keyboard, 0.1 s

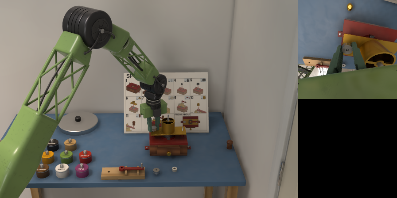R 15 904 1441, 0 100 0, 91 0 42, 26. Base. Camera 1002, 0 46 89, 100 1 0

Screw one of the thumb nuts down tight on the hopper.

> z10
